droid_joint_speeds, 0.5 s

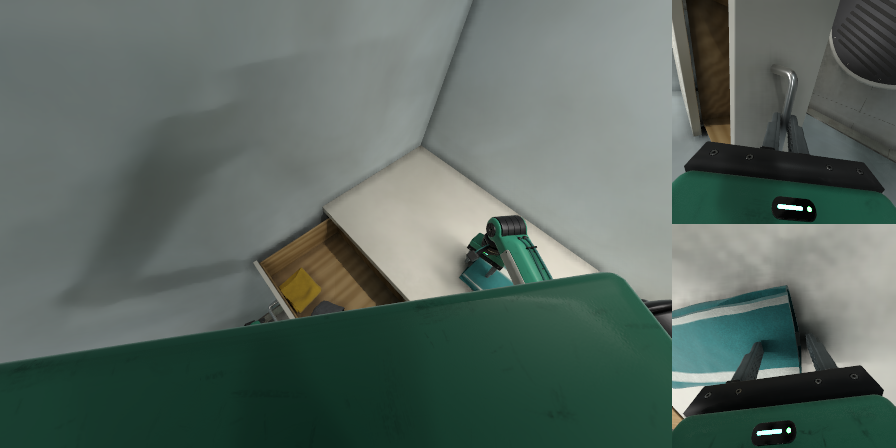R joints -11 33 10 94 29 -95 54, 368 -532 823, -13 -7 -99, 85 50 -15, 64. L joints 1 47 -68 93 29 -2 83, 299 158 716, 36 -65 -67, -34 57 -75, 12. Torso joints 833. Base. Camera 121 -10 1609, 52 -8 -85, -14 -99 0

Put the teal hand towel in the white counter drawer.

[-0.01, 0.00, -0.02, -0.02, -0.03, 0.02, 0.00, 0.50, 0.00, 0.00, 0.00, 0.00, 0.00, 0.00, 0.00, 0.95, 0.000, 0.000, 0.000, 0.000]
